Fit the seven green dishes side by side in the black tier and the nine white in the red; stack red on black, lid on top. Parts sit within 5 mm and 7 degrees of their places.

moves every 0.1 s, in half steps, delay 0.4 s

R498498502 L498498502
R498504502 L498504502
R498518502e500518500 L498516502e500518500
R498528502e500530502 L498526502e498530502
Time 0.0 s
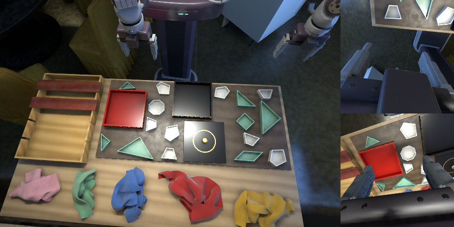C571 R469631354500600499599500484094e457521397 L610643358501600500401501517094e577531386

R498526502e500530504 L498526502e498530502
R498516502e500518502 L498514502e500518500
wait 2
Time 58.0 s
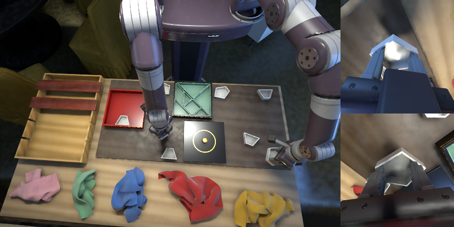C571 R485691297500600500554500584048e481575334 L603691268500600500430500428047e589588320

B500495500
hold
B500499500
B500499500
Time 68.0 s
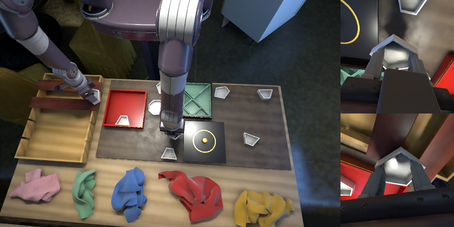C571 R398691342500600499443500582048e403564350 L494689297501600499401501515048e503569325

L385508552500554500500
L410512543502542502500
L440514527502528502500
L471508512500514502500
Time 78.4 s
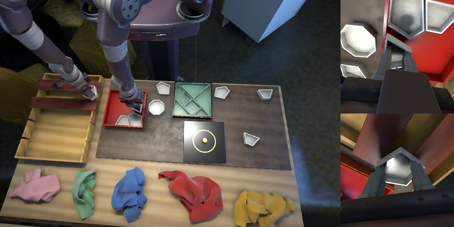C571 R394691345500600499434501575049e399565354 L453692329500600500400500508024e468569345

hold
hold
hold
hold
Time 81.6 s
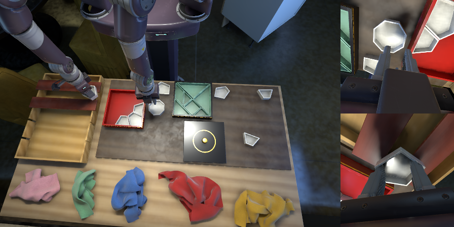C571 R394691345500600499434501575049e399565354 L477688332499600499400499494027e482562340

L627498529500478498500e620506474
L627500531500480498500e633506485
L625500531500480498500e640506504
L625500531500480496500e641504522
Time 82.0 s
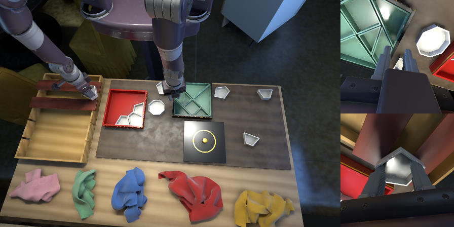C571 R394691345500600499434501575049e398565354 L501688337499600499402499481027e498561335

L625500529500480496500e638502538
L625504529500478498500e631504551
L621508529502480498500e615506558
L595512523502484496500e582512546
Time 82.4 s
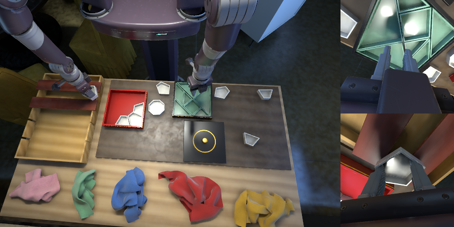C571 R395691345500600499434501575049e398565354 L529688343499600499406499466027e528562332

L561514515500490496500e549514529
L530510508e521512511
L510502501500498498500e506504500
Le498502498
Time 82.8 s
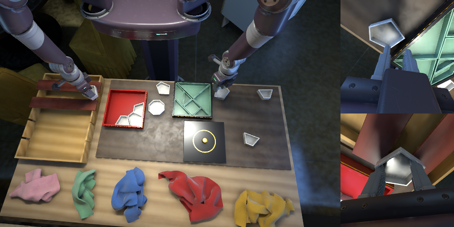C571 R395691345500600499434501575049e398565354 L555689349499600500412499452027e557563343

hold
hold
hold
hold
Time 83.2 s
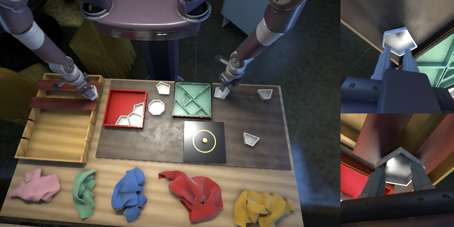C571 R395691345500600499434501575049e398565354 L561691350500600500414500449027e564564347

L498500502
hold
hold
hold
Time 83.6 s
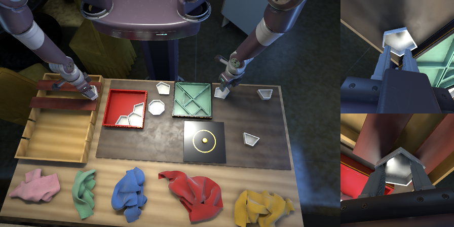C571 R395691345500600499434501575049e399565354 L561691351500600500414500449027e564564347

L500522502
L500546500498500498500
L500556500
L498552502
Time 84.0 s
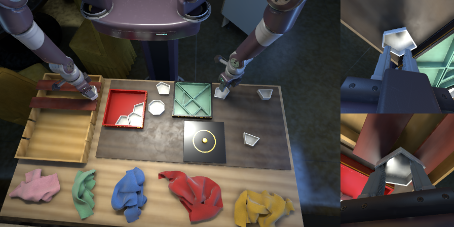C571 R395691345500600499434501575049e399565354 L560691350500600500414500449027e564565347

L498538504
L500522502500500500521
L500508502
hold
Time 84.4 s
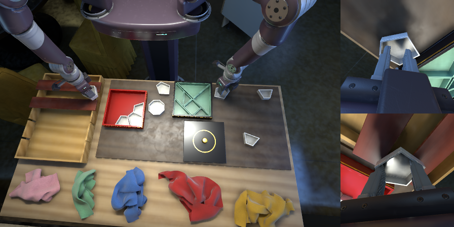C571 R395691345500600499434501575049e398565354 L560701350501600500414500449027e565573345

hold
L500498502498500500505
L500492502
L500484502500500500508
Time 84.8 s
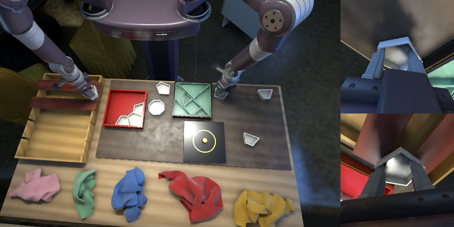C571 R395691345500600499434501575049e399565354 L560706350501600500414500449045e566580343

L498470502
L498460502
L500456502
L496456500500504500500
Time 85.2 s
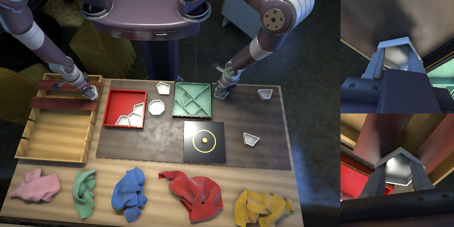C571 R395691345500600499434501575049e399565354 L561705350501600499414500449047e567579344

L476456499500518500500
L448458497500538500500
L412474493500566500500
L384490492500590500500
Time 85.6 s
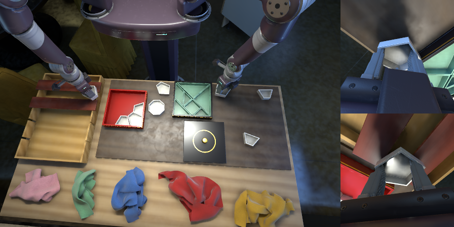C571 R395691345500600499434501575049e399565354 L560696350501600499414500450047e565571345

L372498491500600502500
L370500491500600502500e354508450
L372500491500600502500e342506465
L372498493500600502500e338500489
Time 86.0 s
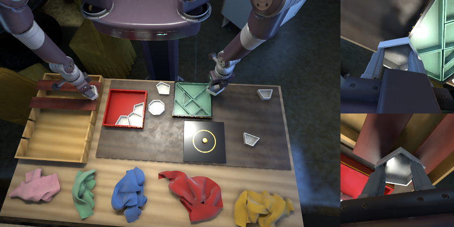C571 R395691345500600499434500575049e399565354 L543690348501600499400501494047e547564338

L370498491500600504500
L370500491502600504500
L372500491502602502500
L372500489500602502500
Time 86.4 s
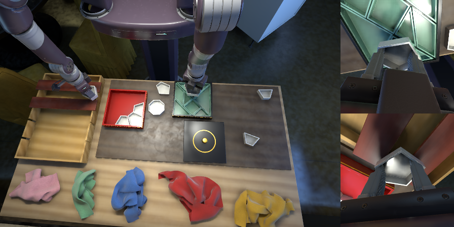C571 R394691345500600499434500575049e399565354 L518690346501600499418502557047e522565331

L372500489500600504500
L376500489502596504500
L398500490502582502500
L420502492500564502500
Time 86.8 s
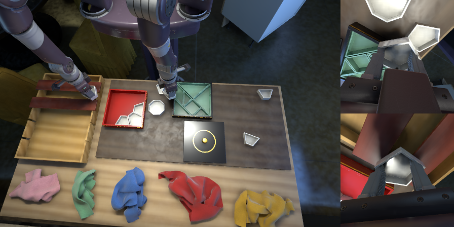C571 R394691345500600499434501575049e399565354 L489690344501600500479501598047e489563337

L432506492498556502500
L438510497500552502500
L444512499502546502500
L456512500502534502500
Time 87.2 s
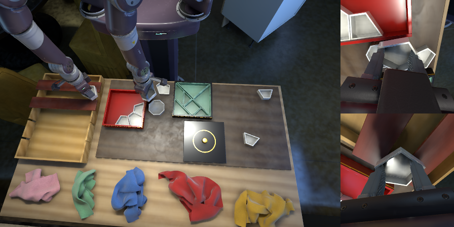C571 R394691345500600499434501575049e399565354 L463690342500600500548500588048e469564349

L478506499500518502500
L494500500
hold
hold
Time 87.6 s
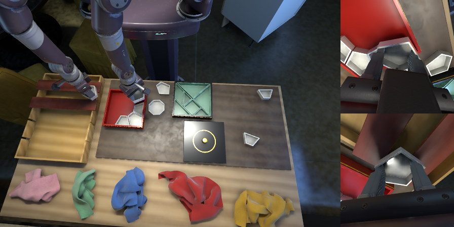C571 R394691345500600499434501575049e399565354 L451692341500600501573499569048e463566351

hold
hold
L504498502
hold
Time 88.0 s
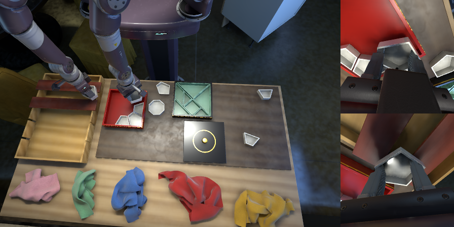C571 R394691345500600499434501575049e399565354 L449693341500600500576500565048e462568351

hold
hold
hold
hold
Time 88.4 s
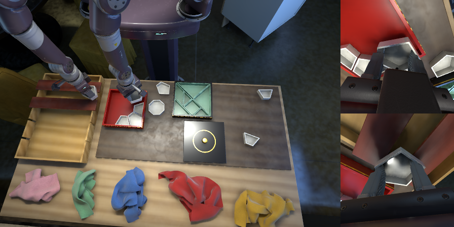C571 R394691345500600499434501575049e399565354 L450693341500600500576500565048e462568351

hold
hold
hold
hold
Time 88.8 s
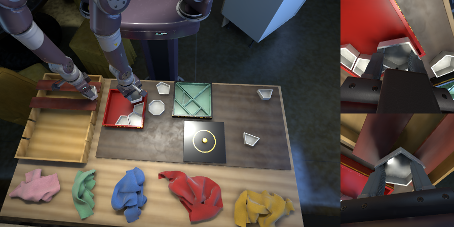C571 R394691345500600499434501575049e399565354 L450693341500600500576500565048e462568351

hold
hold
L502504502498500502500
L504510504
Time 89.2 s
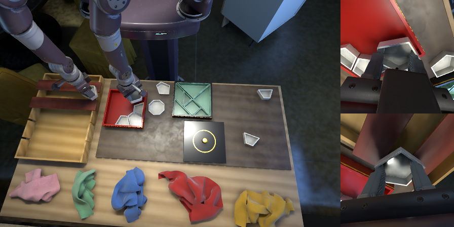C571 R394691345500600499434501575049e399565354 L450693341500600500576500565048e462568351

L504518504
L502524502
L504526502
L508524502
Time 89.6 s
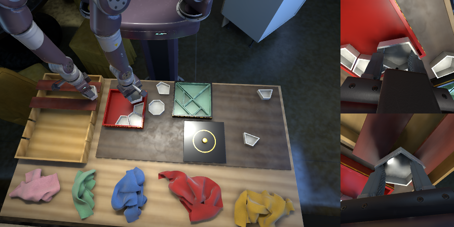C571 R394691345500600499434501575049e399565354 L450694341499600500576501565048e462568351

L510520503
L510516503
L506510502
L504506502500498500490
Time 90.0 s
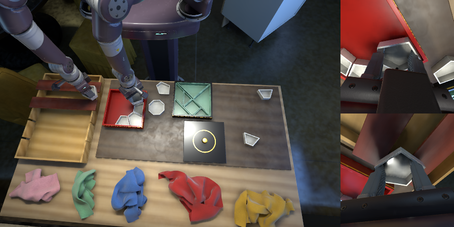C571 R394691345500600499434501575049e399565354 L450699342499600500576501565048e461573350

L502502502500498500490
L502498502500500500490
L502498502500500500489
hold
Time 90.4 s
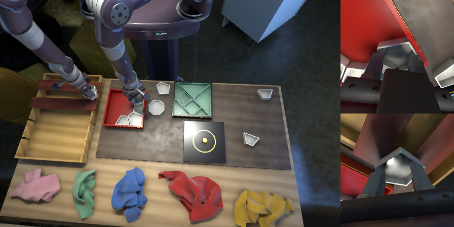C571 R394691345500600499434501575049e399565354 L451702342499600500576501565048e460577349

hold
L502496502
L502488502
L502478502
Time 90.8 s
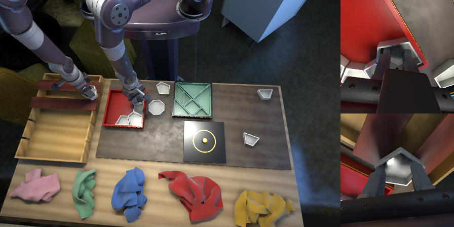C571 R394691345500600499434501575049e399565354 L451703342500600500575501566027e460577349

L502462502
L506450500500500500480
L522444493500498500500
L547446483500496500500
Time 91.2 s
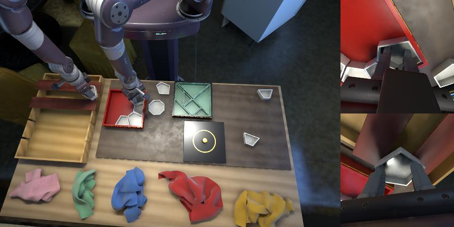C571 R394691345500600499434501575049e399565354 L451701342499600500575501566027e461576350

L578466470500494500500
L604488462500490500500
L616500458500488500500
L617500456502488500500
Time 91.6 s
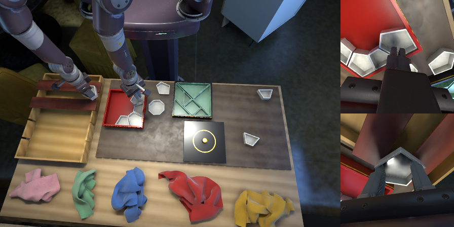C571 R394691345500600499434501575049e399565354 L454690341499600499575501567004e464567350

L615498456502490500500
L615498454500490498500
L615498452500488498500
L615496452498488498500
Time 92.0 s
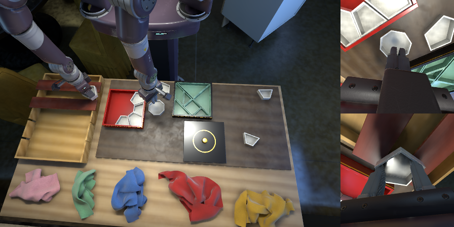C571 R394691345500600499434501575049e399565354 L477688332499600499569501572004e479562340

L615496450498490498500
L615496448500490498500
L615496448500488500500
L615496448500488500500
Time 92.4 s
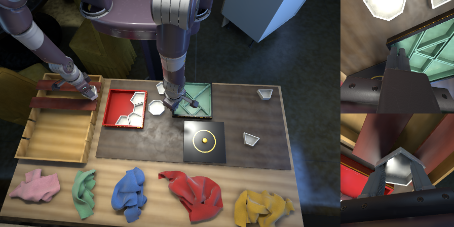C571 R394691345500600499434501575049e398565354 L502688323499600500563501577004e501562331

L617496450500488500500
L617498456500488500500
L617500456498490500500
L617500456498490498500
